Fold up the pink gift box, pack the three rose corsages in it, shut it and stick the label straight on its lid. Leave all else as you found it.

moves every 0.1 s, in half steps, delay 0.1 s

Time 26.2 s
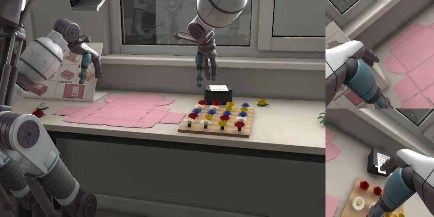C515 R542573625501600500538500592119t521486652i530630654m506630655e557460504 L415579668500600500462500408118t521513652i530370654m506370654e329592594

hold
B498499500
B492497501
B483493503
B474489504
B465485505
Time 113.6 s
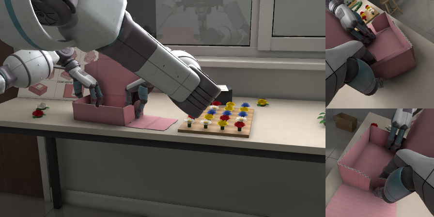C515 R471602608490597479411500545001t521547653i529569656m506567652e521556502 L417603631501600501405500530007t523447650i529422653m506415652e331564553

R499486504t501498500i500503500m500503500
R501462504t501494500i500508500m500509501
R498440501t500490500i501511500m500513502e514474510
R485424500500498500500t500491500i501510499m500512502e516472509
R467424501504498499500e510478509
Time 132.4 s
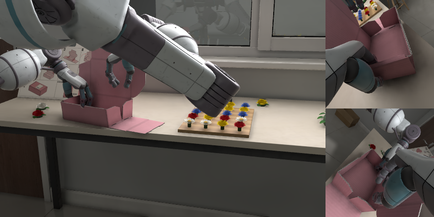C515 R459570604498597523404492528025t522535653i530581655m506581655e532552493 L406604630501600502402501521004t520445651i531424655m506415653e321566548

hold
hold
L499526502
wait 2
R500504506
hold
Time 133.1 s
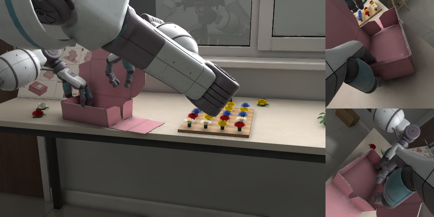C515 R458570604498597522404492528025t522535653i530581655m506581655e532552493 L406604630501600501402501521004t519445651i529424655m506416653e321566548

hold
hold
R504516507499510498500t500503500i500496500m500497500
R507528512497518495500t500506500i500493500m500494500
R510536515498522493500i500493500
R510534515498524493500t500505500i500493500m500494500
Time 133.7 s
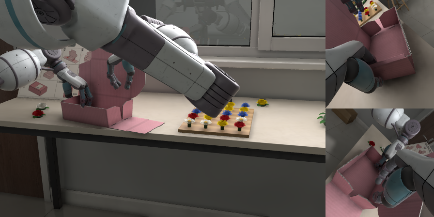C515 R459573605501598521406494534019t522538653i530577655m506578655e532553492 L406604630501600501402501521004t519445651i529424655m506416653e321566548

R509534513498522493500t500505500i500493500m500494500
R507532512498518493500t500505500i500493500m500494500
R505530512497512495500t499505500i500493499m500494500
R504530509499506498500t499505500m500494500
R502530507t500505500
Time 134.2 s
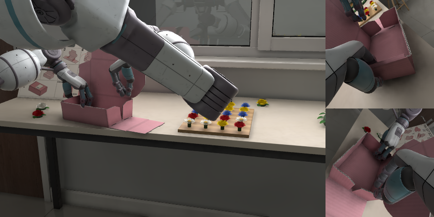C515 R462580607510598518413500550002t522546654i530567655m506569655e531555492 L406604630501600501402501521004t519445651i529424655m506416653e321566548

R503528505t500503499i500497499m500498499
R501526504t501513496i499491497m500496498
R501522504t503523491i499485494m500492496
R499522502t502518493i499489495m500494497
R499526502t502509497i499491497m500498499
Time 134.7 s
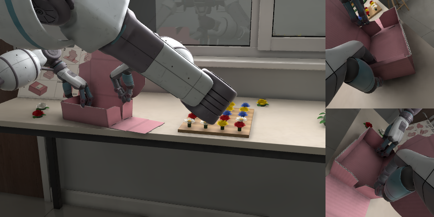C515 R462586608510598518414500550000t520552652i530563654m506562653e530557491 L406604630501600501402501521004t519445651i529424655m506416653e321566548

R498532499t502504498i499494498m501500500
R499538498t502503499i499494498m501500500
R499542498i500495498
R500544500
R503542503
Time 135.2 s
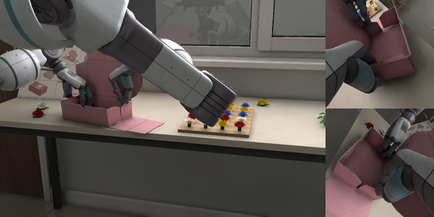C515 R461587606510598519414499550000t520552652i530564655m506562653e530558489 L406604630501600502402501521004t518445651i529424655m506415653e322566548

R505542503
hold
hold
R505524505
R503504503
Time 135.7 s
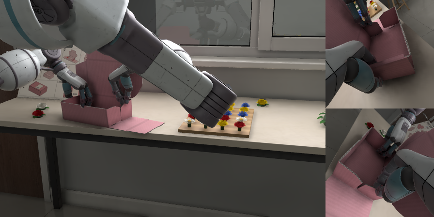C515 R461588606511597520414499551000t520552652i530564655m506563653e530559489 L406604630501600502402501521004t518445651i529424655m506415653e322566548

R499484498
R492470485
R479472463i499496498
R467486444t502505499
R465500439t502506499i499495498
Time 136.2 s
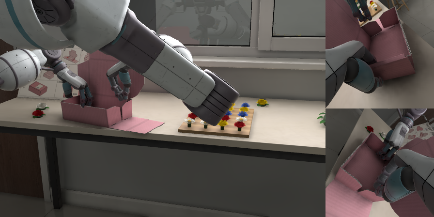C515 R458582600511598518414500551000t520551652i530564655m506563653e532558486 L406604630501600501402501521004t519445651i529424655m506416653e321566548

R469502446t502507498i499494498
R478516465t502508497i499493497m500498499
R488526484t502508497i500492497
R496528499t502506498i500494497
R501524504t502500500i500498499m500501500
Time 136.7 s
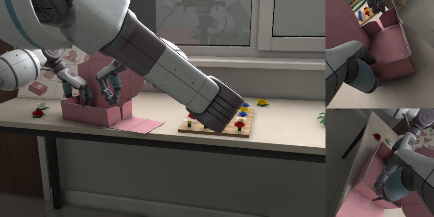C515 R452585590511598519414500551000t520553652i530564655m506563654e533561481 L406604630501600501402501521004t519445651i529424655m506416653e321566548

R501522504t501499500
R503524505i500498500 L499526502
R502530507t503510497i500491497m500496499
R504534509t504512495i500489495m500495498
R502538509t505513495i499487495
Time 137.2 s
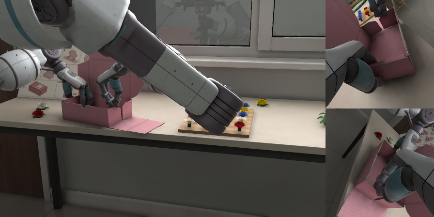C515 R453588591511598519414500551000t517553651i530564655m506564654e533562481 L406604630501600501402501521004t519445651i529424655m506416653e321566548

R502538507t505513495i499487495m500494497e499506496
R503538505t505514495i498486495e502504494
R505536503i498486494
R505520503t506515495i498485494m501493497
R505502503t507516495
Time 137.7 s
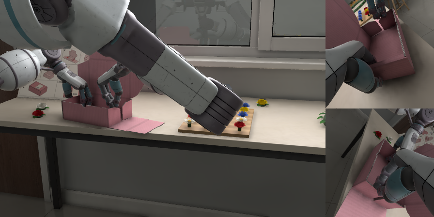C515 R453588592511598519414499551000t517555650i530563654m505564654e533561481 L406604630501600502402501521004t518444651i529424655m506415653e322566548

R505484503t507517494i499484494
R505466503t506519493i498484493
R520456503m502493497
R533460501t505516494i498489494m501494497
R544472499
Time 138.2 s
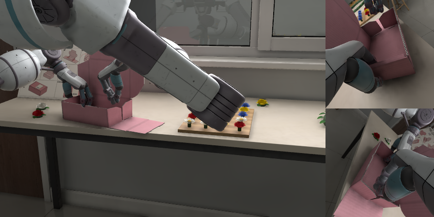C515 R455582591511598518414500551000t518555651i530561654m505564654e535558483 L406604630501600501402501521004t519445651i529424655m506415653e321566548

R539484500t506519492i499486493m501492496
R524494502t507521491i499484493m501491496
Rt507522490i499484492m501491495
Rt506520492i498486493m501492496
Rt503511495i495494497m501495497
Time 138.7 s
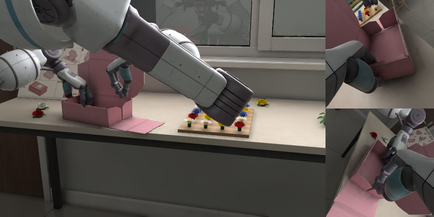C515 R462577591510598518414500550000t520558650i535557652m505563654e539555480 L406604630501600501402501521004t519445651i529424655m506416653e321566548

R495504505t502505497i496499499m500497498
R468504512498502501500t502498499i499502500m500501499 L499526502497502505500
R440506523497500505500t502485502i502513502m500511501
R431506527497500505500t502477503i501520503m500517502 L501526504495502505500
R438506525497500505500t501476503i501521503
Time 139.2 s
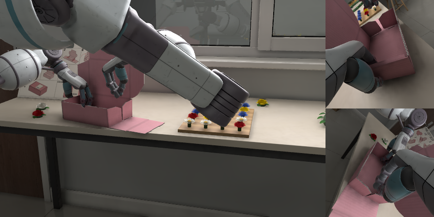C515 R456577592509598517414499551000t518557649i532562653m505567654e535557484 L406604630500600500402500522004t519445651i529424655m506416653e322566549

R442504522498500506500t500487502i500511501m500508500 L499526502497502505500
R442506522498500506500t501495501i499504500 L499526502497502505500
R442506522499500504500t501499501i498500499
R442506522497500503500t501501500m501500499 L499526502497502505500
R443506520497500505500t501501500 L499526502497502505500
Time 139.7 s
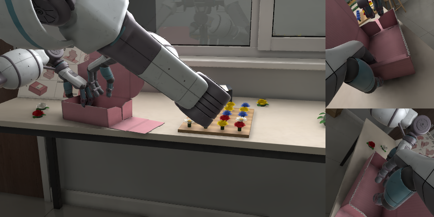C515 R439578598505599515414496551028t520534653i531582655m505582655e523560495 L406604630499600498403499523004t519445651i529424655m506416652e324564550

R442506524498500506500 L499526502495502505500
R428508530498500506500m500499500 L499524504495502505500
R413510539496500507500t501501501i499499500m500499500 L499524504495502505500
R410516542494500507500
R418518542495498505500t501501500
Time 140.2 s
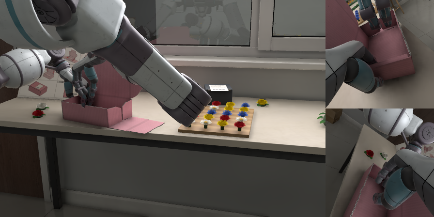C515 R420579605499599512414493551026t521535653i530581655m506581654e509563506 L406604630497600494403499524004t519445651i529424655m506416652e326563552

R431516540495500503500
R447514537495500503500
R469510523
R489506511
R499504504
